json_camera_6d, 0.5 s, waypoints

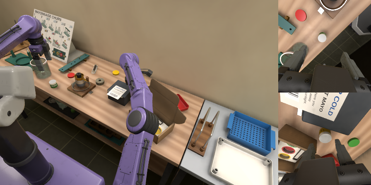R -7 -1 924, 19 71 68, -4 -69 73, 55. L -518 -162 907, -6 73 69, 4 69 -73, 94. Base. Camera 721, 6 -72 -69
{"right": {"position": [-0.007, -0.001, 0.924], "rotation": [-0.981, 0.165, 0.106, -0.036, -0.686, 0.727], "gripper": 0.055}, "left": {"position": [-0.518, -0.162, 0.907], "rotation": [0.997, 0.021, 0.070, 0.036, 0.688, -0.725], "gripper": 0.094}, "base": [0.000, 0.000, 0.000]}

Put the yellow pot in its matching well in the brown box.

{"right": {"position": [-0.002, 0.031, 0.958], "rotation": [-0.980, 0.166, 0.107, -0.038, -0.689, 0.724], "gripper": 0.055}, "left": {"position": [-0.518, -0.162, 0.907], "rotation": [0.997, 0.021, 0.069, 0.036, 0.687, -0.726], "gripper": 0.094}, "base": [0.000, 0.000, 0.000]}
